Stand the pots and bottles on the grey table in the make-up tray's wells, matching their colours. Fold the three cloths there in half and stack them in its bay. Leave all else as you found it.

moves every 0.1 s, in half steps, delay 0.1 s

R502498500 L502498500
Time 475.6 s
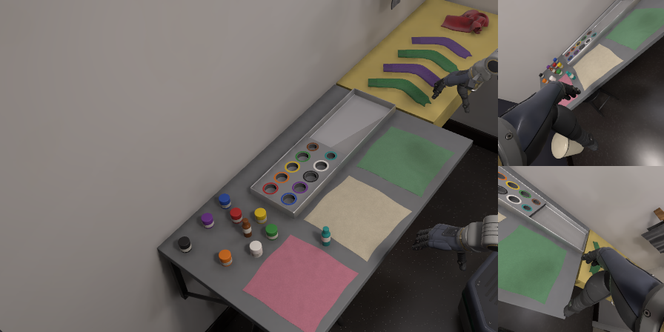C547 R640802587500600500431500573096t515488623i521606624m504606625r487607622l472604602e696804529 L597806444500600500568500427096t515512623i521394624m504394625r487393622l472396602e666809421

hold
hold
L504498501
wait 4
R504500501
hold
hold
hold
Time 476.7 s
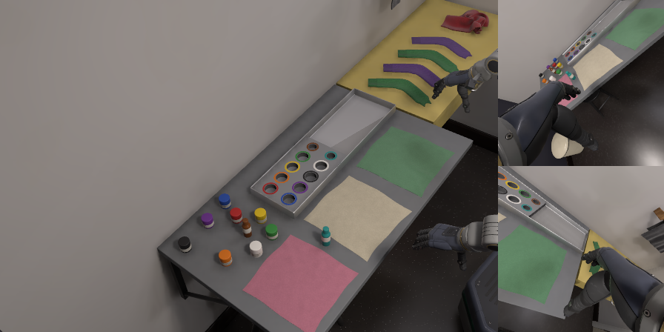C547 R640802587500600500432500573096t515488623i521606624m504606625r487607622l472604602e696804529 L598806444500600500568500427096t515512623i521394624m504394625r487393622l472396602e666809421

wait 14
R502496500
R502486500e500488500 L502488500e500490500
R504472499e502472500 L502470500e500472500
R504458499e500458500 L504456499e500458500
R504450499e498454500 L504450501e498454499
R504450501e496454501 L504448501e497454497
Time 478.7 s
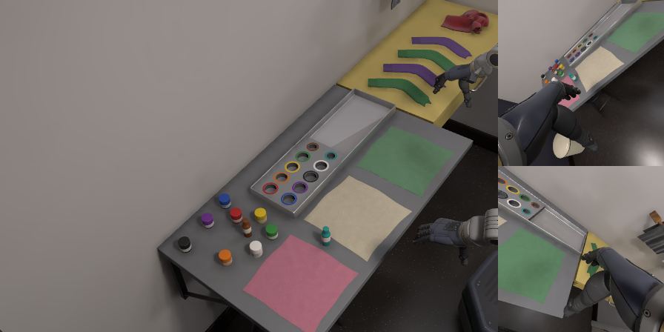C547 R640795587500600500432500573096t515488623i521606624m504606625r487607622l472604602e696798529 L598799444500600500568500427096t515512623i521394624m504394625r487393622l472396602e666803420

R502458501e498458500 L502456500e498458499
R502470500e504468499 L502470500e503468503
Re506484499
hold
hold
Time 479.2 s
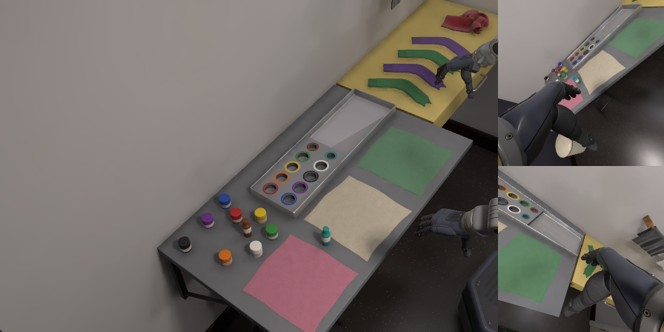C547 R640787587500600500432500573096t515488623i521606624m504606625r487607622l472604602e697789529 L598791444500600500568500427096t515512623i521394624m504394625r487393622l472396602e666794421

hold
hold
hold
B501504499
B502509497
B503516495
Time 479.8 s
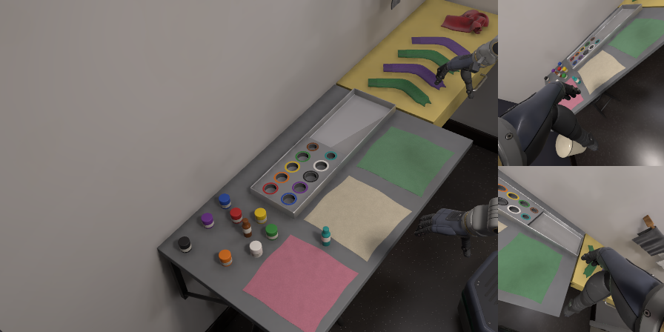C547 R640787587500600500432500573096t515488623i521606624m504606625r487607622l472604602e696789529 L597790444500600500568500427096t515512623i521394624m504394625r487393622l472396602e665794420

B505522494
B506528492
B507533490
B508538489
B510542488
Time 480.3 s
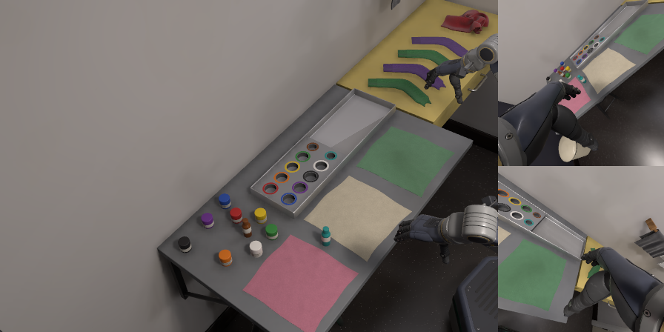C547 R629787582500600500434500575096t515488623i521606624m504606625r487607622l472604602e685789523 L582791440500600500566500425096t515512623i521394624m504394625r487393622l472396602e651794415

B511546486
B511550485
B512554484
B513557484
B513558483
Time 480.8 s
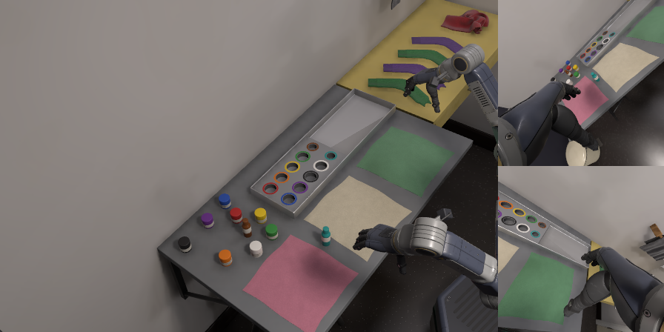C547 R609787574500600500438500579096t515488623i521606624m504606625r487607622l472604602e663789512 L554791435500600500562500421096t515512623i521394624m504394625r487393622l472396602e623794407

B513559483
B514560482
B514561482
B513560482
B513558483
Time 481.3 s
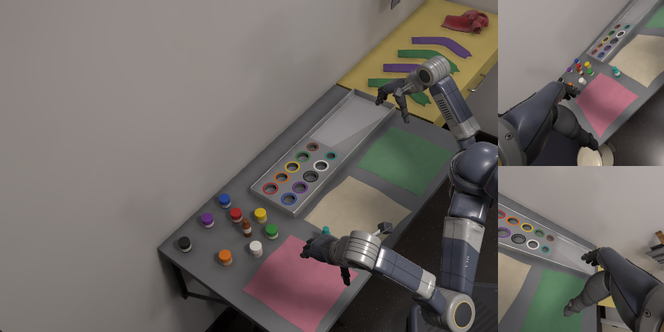C547 R585787565500600500444500583096t515488623i521606624m504606625r487607622l472604602e634789500 L520791431500600500556500417096t515512623i521394624m504394625r487393622l472396602e588794398

B513557483
B512555484
B511551485
B511547486
B510544487
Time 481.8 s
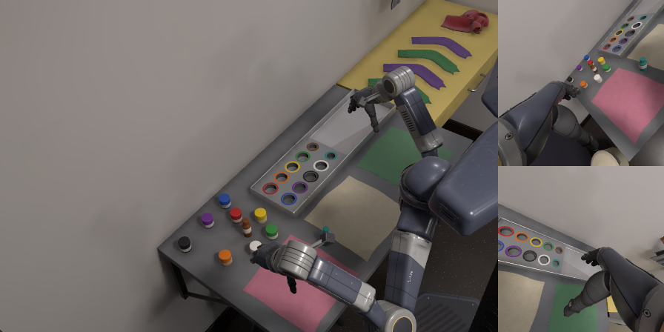C547 R562787559500600500449500586096t515488623i521606624m504606625r487607622l472604602e607789491 L489791428501600500551500414096t515512623i521394624m504394625r487393622l472396602e554794391

B509539489
B508534490
B506529491
B505523493
B504517495
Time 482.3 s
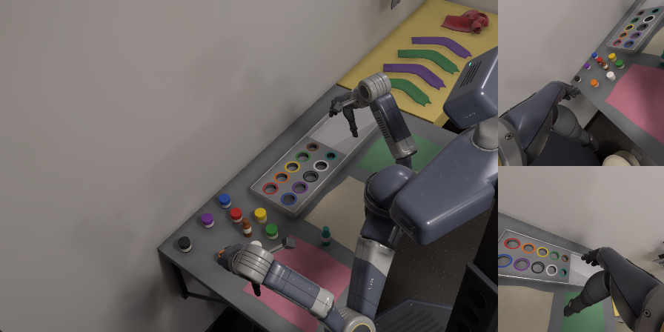C547 R547787556500600500452500588096t515488623i521606624m504606625r487607622l472604602e588789486 L469791429501600500547499412096t515512623i521394624m504394625r487393622l472396602e531794389

B502511497
hold
hold
hold
hold
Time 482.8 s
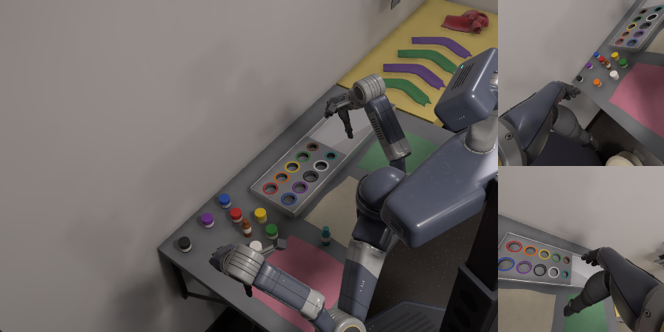C547 R544787555500600500453500588096t515488623i521606624m504606625r487607622l472604602e583789484 L466791428500600500547500412096t515512623i521394624m504394625r487393622l472396602e525794388

hold
hold
hold
Ri501500500m501500500r500484501l500495502
Ri502500500r500456492l502471507
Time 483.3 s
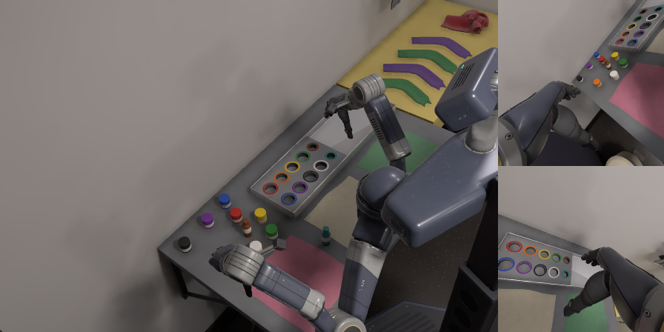C547 R544787555500600500453500588096t515488623i521606624m504606625r487606622l472604602e583789484 L465791429500600500547500412096t515512623i521394624m504394625r487393622l472396602e525794388

Rm502500500r502437465l506442491
Ri502500500r503451448l507441464
Rr502477457l505466455
Rl501492466
Rl500500488 L504498499
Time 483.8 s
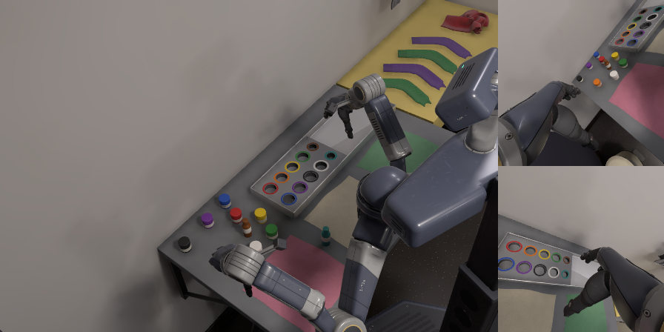C547 R544787555500600500453500588096t515488623i524605624m506606625r490539572l479538569e583789484 L465791429500600500547500412096t515512623i521394624m504394625r487393622l472396602e525794388

Rt500502501i500496501m500498500r500501495l500500494
R503500495t500510501i500486501m500489500
R502502491500498500500t500511501i500486501m500488500
R501504487500496500500t500513501i500489500m500488500
R498506484500494500500t500512500i500490500m500488500l501500500
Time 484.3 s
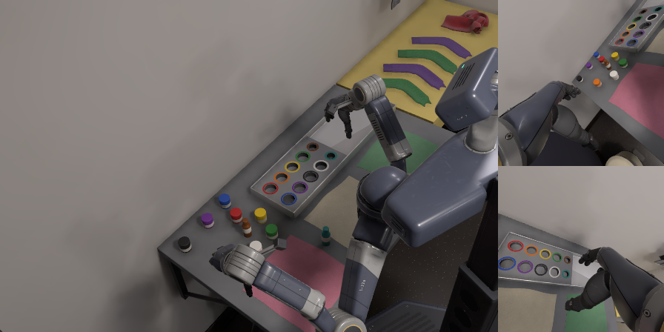C547 R544787554500600500452500588081t515498624i524592626m506596625r490540566l478539559e584789484 L465791428500600500547500412096t515512623i521394624m504394625r487393622l472396602e525794388

R497508480500492500500t500513500i500490500m500488500
R497508478500492500500t500504500i500501500m500496500
R495510472500492500500t500512499i499495499m500495499r500500499l500500499
R494512468500490500500t500504500i500497500m500496500r500500501l500500501
R492516461500486502500t500511499i500493499m500494499r500500499l500500499
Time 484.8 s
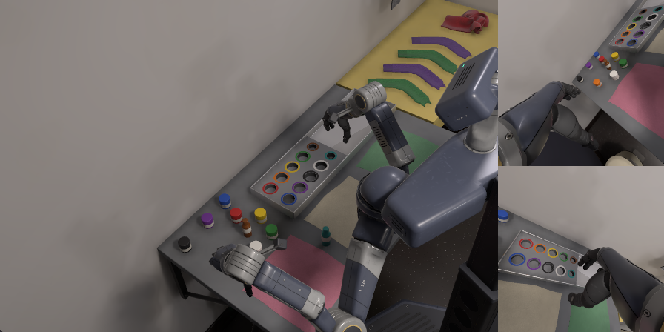C547 R542790548501600500446500584056t515513624i523583625m506584625r490540566l479539559e585792481 L465791429500600500547500412096t515512623i521394624m504394625r487393622l472396602e525794388

R491518457500484502500t500499500i500499500m500499500r500500501l500500501
R490520451500484500500m500499500
R489522445500482500500
R486524442500480500500
R485528438498478500500
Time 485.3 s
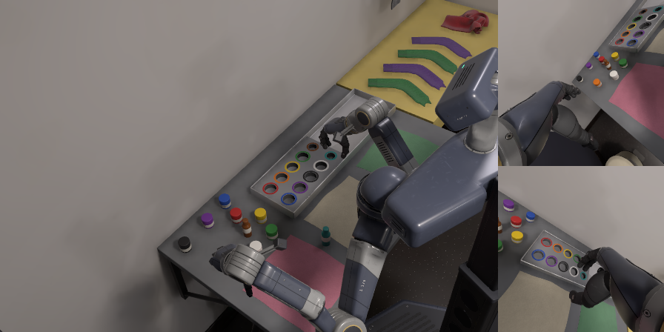C547 R538796535500600501433500574051t515514624i523580625m506580625r490540566l478539560e591798475 L465791428500600500547500412096t515512623i521394624m504394625r487393622l472396602e525794388

R486530433498476500500e528520471
R485532432500476500500e530520470
R483532432500476500500
R484534434500476500500
R486534435500478500500
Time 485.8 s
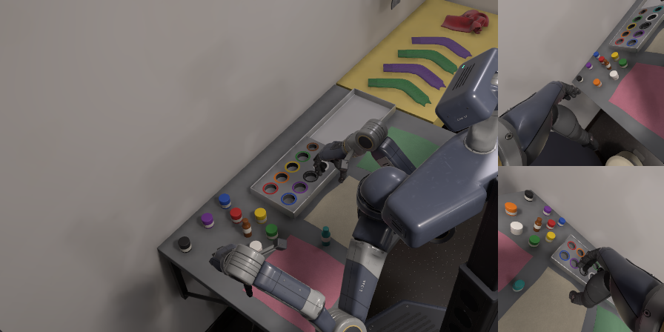C547 R533805516500600500418500557052t515514624i523580625m506580625r490540567l478539560e599804468 L465791428500600500547500412096t515512623i521394624m504394625r487393622l472396602e525794388

R487534437498478500500
R488536443498478500500
R488536450500480502500
R491534455500482502500
R492532459498484500500e522520513
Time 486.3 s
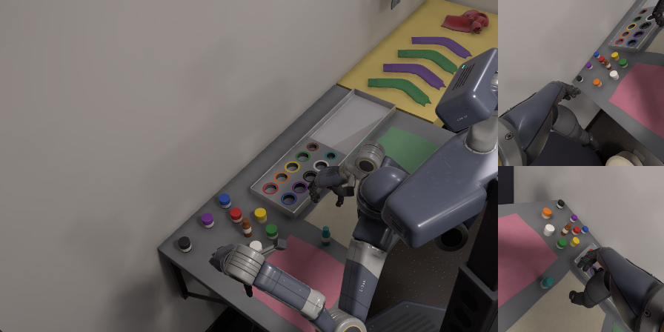C547 R529815501500600501408500540052t515514624i523580625m506580625r490540567l478539560e607810465 L465791428500600500547500412096t515512623i521394624m504394625r487393622l472396602e525794388

R494532468498488500500e518520516
R496530476500492500500e518516508
R500528482500494500500e516512506
R501524487e515512511
R502520491e512512514
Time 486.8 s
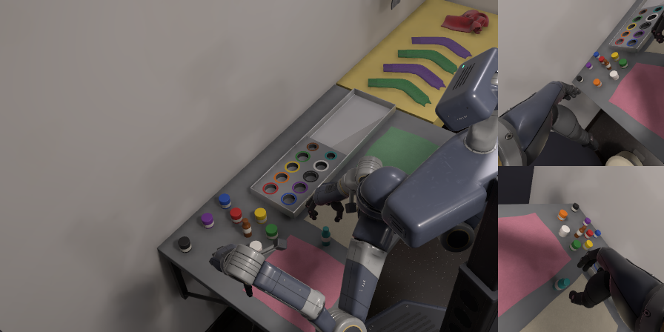C547 R527823493500600500405500531052t515514624i523580625m506580625r490540567l478539560e613815467 L465791428500600500547500412096t515512623i521394624m504394625r487393622l472396602e525794388

R501516496e510510514
R501514498e509508510
R501512498
R503508497
hold
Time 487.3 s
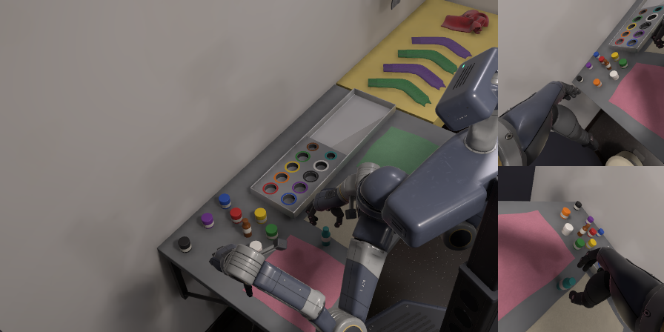C547 R527828492500600500405500531052t515514624i523580625m506580625r490540567l478539560e616817470 L466791428500600500547500412096t515512623i521394624m504394625r487393622l472396602e525794388

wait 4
R504498501
hold
hold
hold
R502502500
R502508500
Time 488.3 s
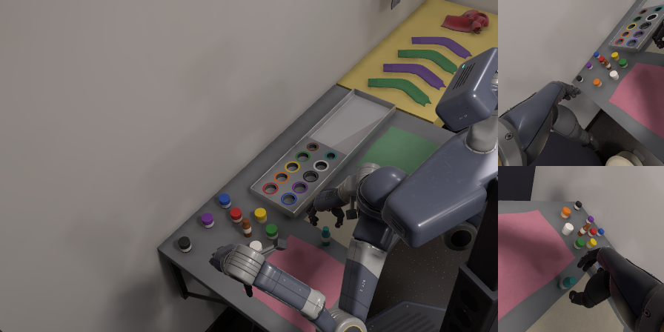C547 R527828492500600500405500531052t515514624i523580625m506580625r490540567l478539560e616818471 L466791428500600500547500412096t515512623i521394624m504394625r487393622l472396602e525794388

R502516500
R502522501
R502530501
R500536502
R500540500e516516523
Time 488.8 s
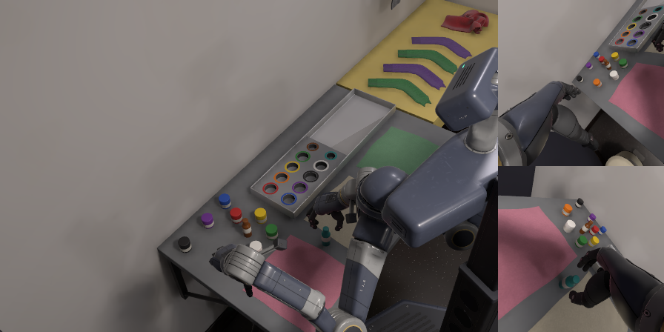C547 R527833492500600500405500531052t515514624i523580625m506580625r490540567l478539560e619819472 L466791428500600500547500412096t515512623i521394624m504394625r487393622l472396602e525794388

R502540501
R502532501
R502524500
R502518500
R502510500
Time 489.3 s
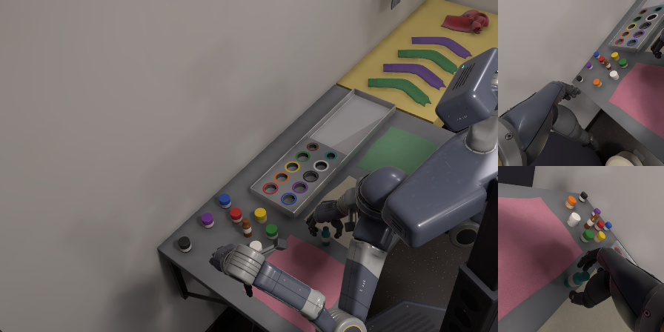C547 R527843493500600500405500531052t515514624i523580625m506580625r490540567l478539560e623823476 L466791428500600500547500412096t515512623i521394624m504394625r487393622l472396602e525794388

R502504500
hold
hold
Rt500504500i500496500m500496500
Rt500505500i500495500
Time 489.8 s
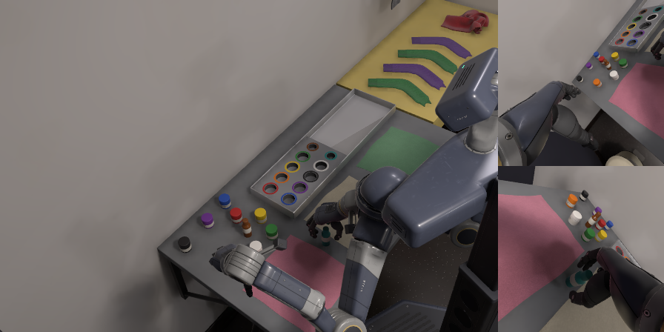C547 R527844493500600500405500531052t515514624i523580625m506580625r490540567l478539560e624823476 L465791428500600500547500412096t515512623i521394624m504394625r487393622l472396602e525794388

Rm500496500
Rt500504500i500495500m500496500
Rt500504500i500495500m500496500
Rm500496500
Rt500503500i500496500m500496500
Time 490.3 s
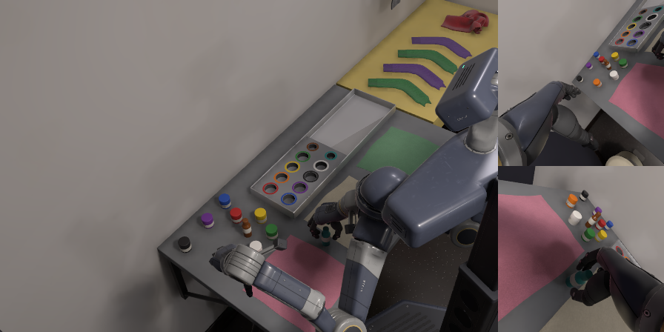C547 R527844493500600500405500531038t515520624i523572625m506573625r490540567l478539560e624823476 L466791428500600500547500412096t515512623i521394624m504394625r487393622l472396602e525794388

Rt500503500i500496500m500496500
Rt500504500i500496500m500496500
Rt500504500i500496500m500496500
Rt500504500i500496500m500496500
Rt500504500i500496500m500496500
